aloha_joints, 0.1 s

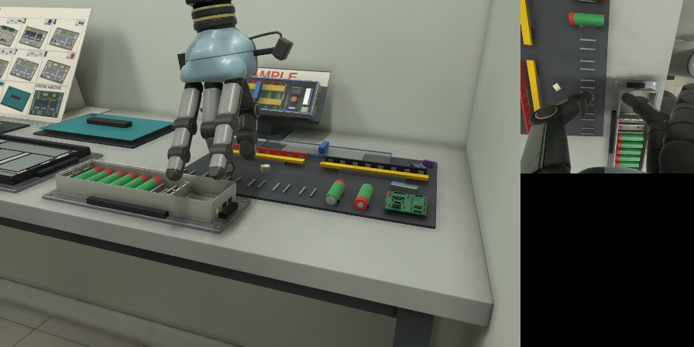R joints -49 42 -50 113 40 36 110, 682 71 71, 12 -13 -98, -69 -73 1, 49, tips 0 -37 176, 30 123 159, 0 36 178, -30 123 158. Torso joints 449. Base. Camera 467 -522 269, 37 86 -34, 92 -39 2
[-0.848, 0.736, -0.870, 1.980, 0.692, 0.636, 1.918, 0.32, 0.000, -0.037, 0.176, 0.030, 0.123, 0.159, 0.000, 0.036, 0.178, -0.030, 0.123, 0.158, 0.449, 0.000, 0.000, 0.000]

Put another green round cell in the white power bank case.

[-0.803, 0.803, -0.877, 1.894, 0.695, 0.577, 1.917, 0.33, 0.000, -0.037, 0.176, 0.030, 0.125, 0.156, 0.000, 0.036, 0.178, -0.030, 0.125, 0.157, 0.449, 0.000, 0.000, 0.000]
